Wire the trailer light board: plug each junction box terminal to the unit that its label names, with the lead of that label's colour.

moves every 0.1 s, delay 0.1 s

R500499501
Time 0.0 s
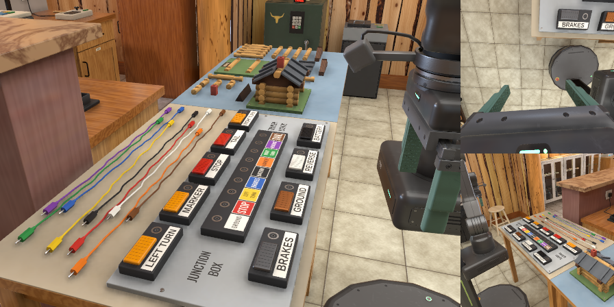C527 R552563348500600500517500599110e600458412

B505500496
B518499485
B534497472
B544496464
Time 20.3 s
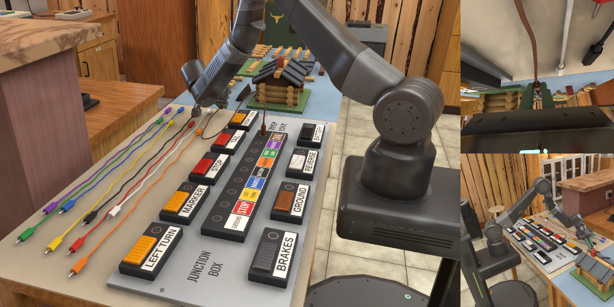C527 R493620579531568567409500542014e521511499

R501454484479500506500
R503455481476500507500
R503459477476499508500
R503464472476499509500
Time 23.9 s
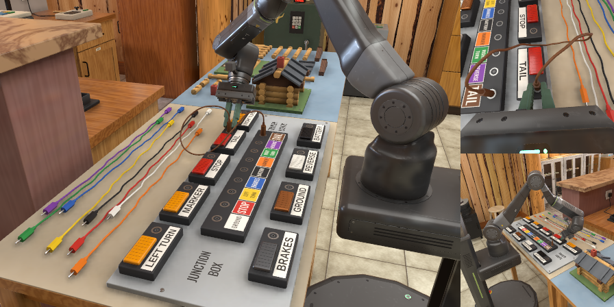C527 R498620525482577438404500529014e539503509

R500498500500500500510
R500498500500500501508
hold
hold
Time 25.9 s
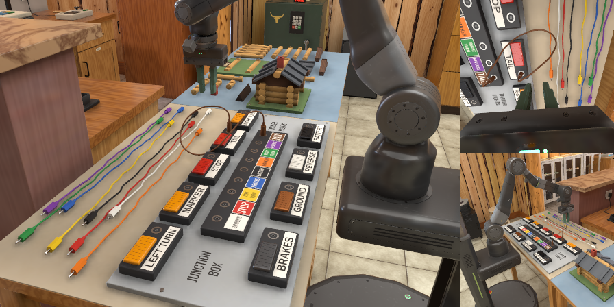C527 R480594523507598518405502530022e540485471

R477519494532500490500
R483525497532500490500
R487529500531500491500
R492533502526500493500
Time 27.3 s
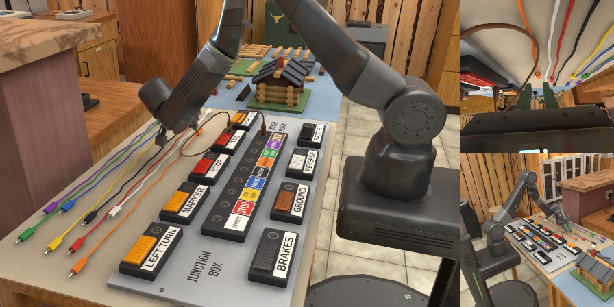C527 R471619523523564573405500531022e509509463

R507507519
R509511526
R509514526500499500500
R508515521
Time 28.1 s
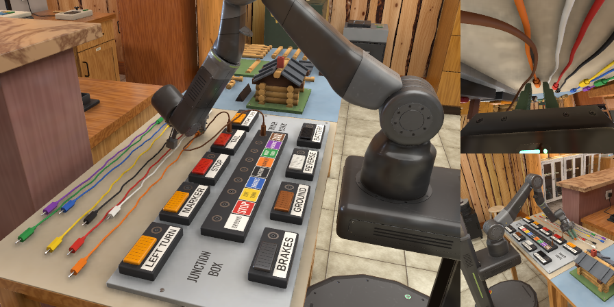C527 R475629538523564573405500530022e506516475

hold
R501500500
R501500500499500500478
hold
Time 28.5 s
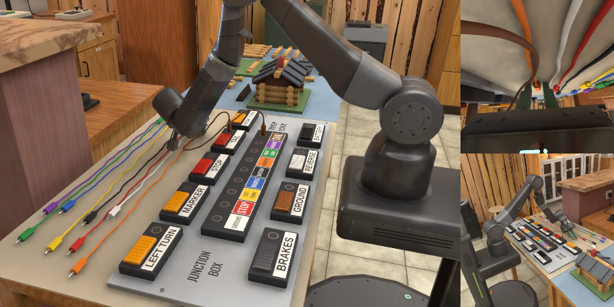C527 R475629538523564573405500530022e506516475

R501500500500500500500
hold
hold
hold
R501490498
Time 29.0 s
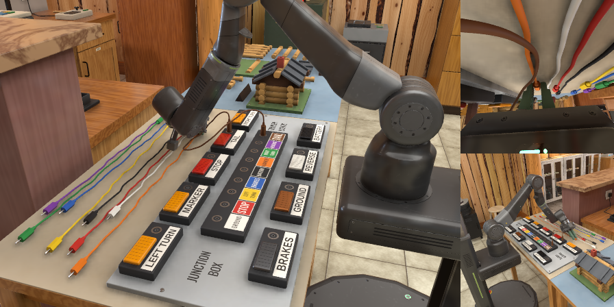C527 R475629538523564573405500530014e507516475

R501479496
R501467492497500503500
R503460489493501507500
R506454485488502513500
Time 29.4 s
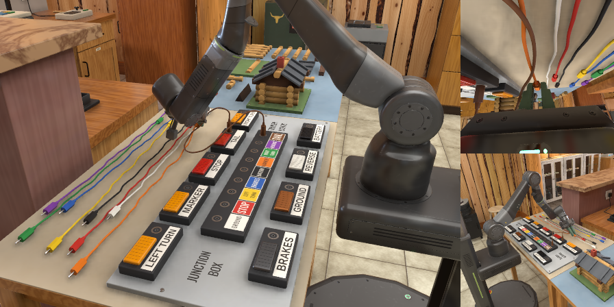C527 R475617535520569570405497530014e515505472

R510453482484503517500
R514455479482503518500
R517460476481504518500
R520467473480505517500
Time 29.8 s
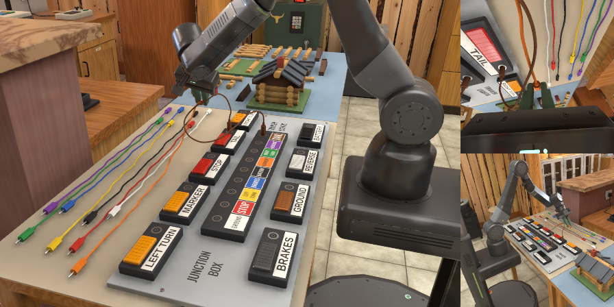C527 R480600528504586552408483536014e532489468

R522473469479505516500
R523480466478505515500
R524485464478505514500
R525490464477505513500
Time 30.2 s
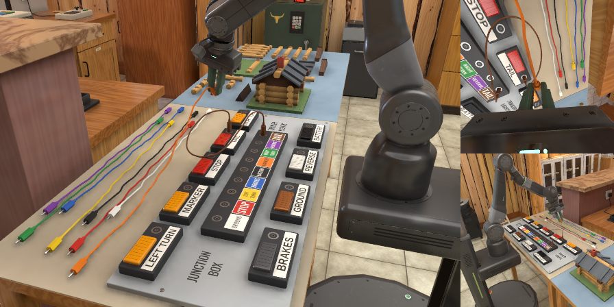C527 R491589512483597519418475551014e561474462

R525494464476505513500
R524498464476505512500
R524502464476505510500
R523509465475504509500
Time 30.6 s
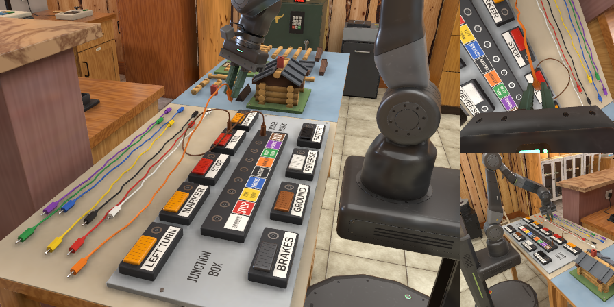C527 R502587497465593487426482565014e575470459

R521517468474504509500
R519529472476503508500
R516539476480502506500
R511542483487501503500
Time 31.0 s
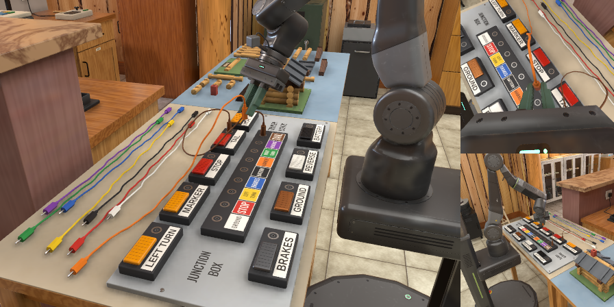C527 R509596486455581462431495572014e572471465

R507540489
R504533494499500500500
R502525497
R501516499
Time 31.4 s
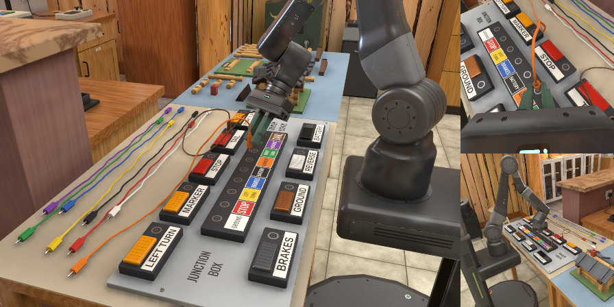C527 R512613482453576456431500573014e556480481

R501510499
R501508499
R501507500
R500504500
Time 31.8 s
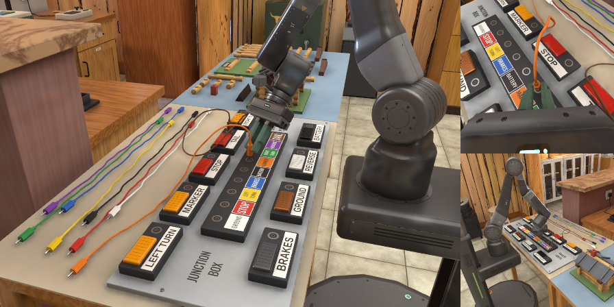C527 R512617481453576456431500573014e554482484

hold
hold
hold
hold
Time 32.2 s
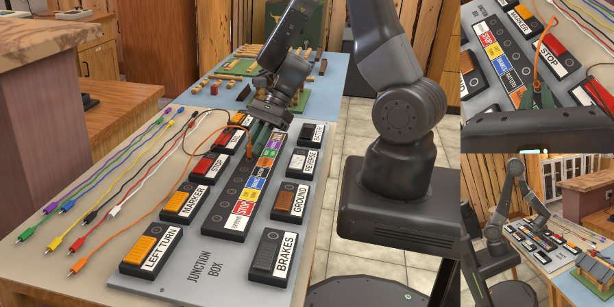C527 R512618481453576456431500573014e553482485

hold
hold
hold
hold
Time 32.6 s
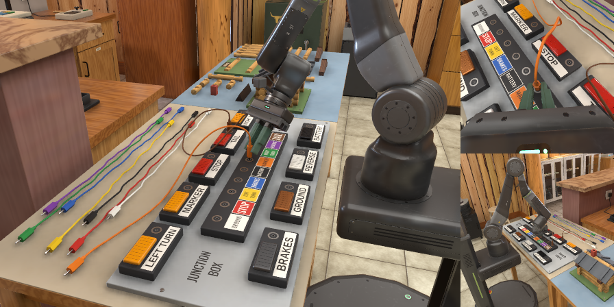C527 R512618481453576456431500573014e553482485

hold
R501504500
R501509500
R501511500
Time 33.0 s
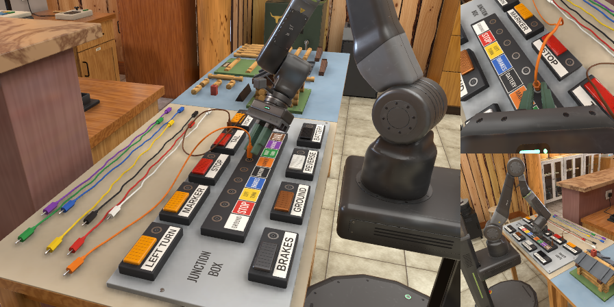C527 R512619481453576456431500573014e551483487

R501511500
hold
hold
R501502500
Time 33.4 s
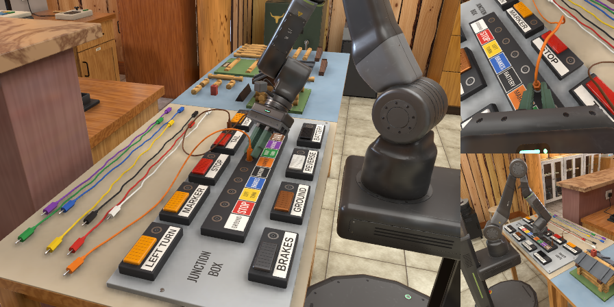C527 R512620481452575455432500573014e550485488

R501499500
R501498500
hold
hold
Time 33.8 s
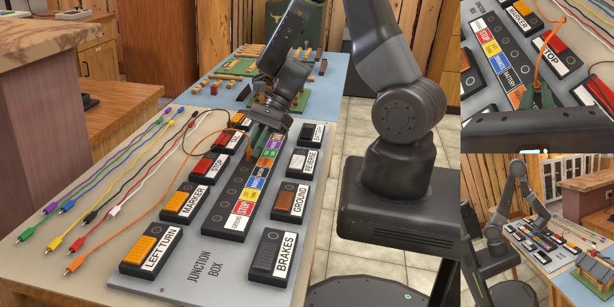C527 R511620481453576456431500573014e551484487

R502498500500500500510
R502498500500500500508
hold
hold
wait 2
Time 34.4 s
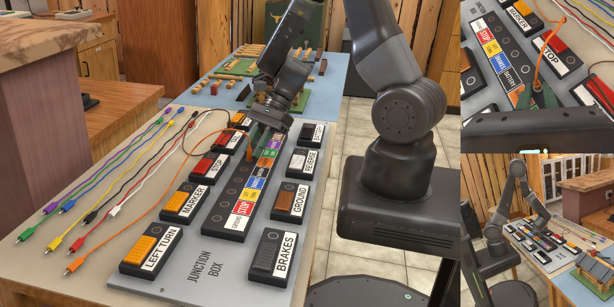C527 R512620482453576456431500573022e551484487

R502495501
R505487505
R508477507
R509467507
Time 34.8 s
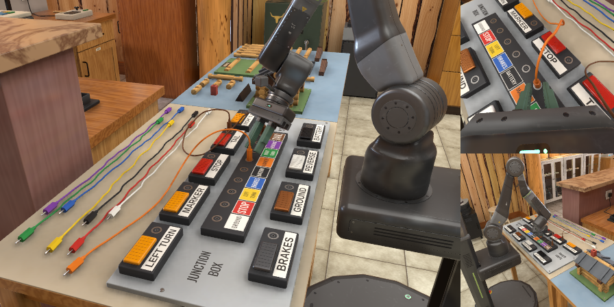C527 R514615484453576456431500573022e556480484

R503461501499502499500
R491458491496505496500
R479464480491510492500
R470476472486517488500
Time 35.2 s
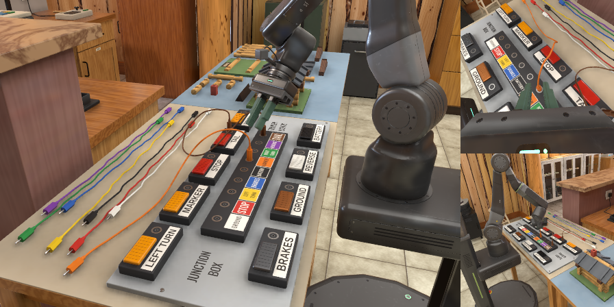C527 R511598480454576455438509578022e569473469

R466487469483521486500
R467493470482522484500
R469495471482523483500
R470496471482523483500
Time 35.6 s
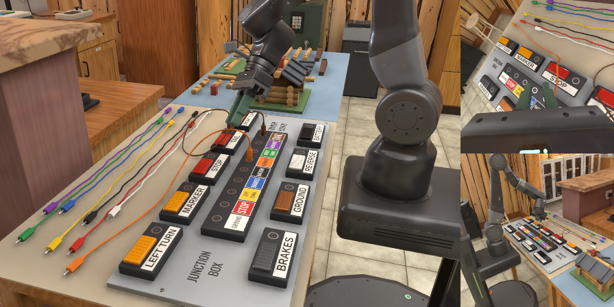C527 R496594467457575450472541587022e565473464

R470497472482522483500
R469498472483522483500
R469499471483522482500
R470499471483522481500
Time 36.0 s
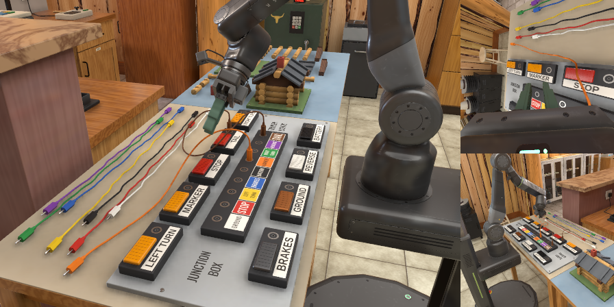C527 R483593454460573445514564575022e557475461

R470499472483522481500
R469499472484521481500
R469500472484521480500
R470502472484521480500
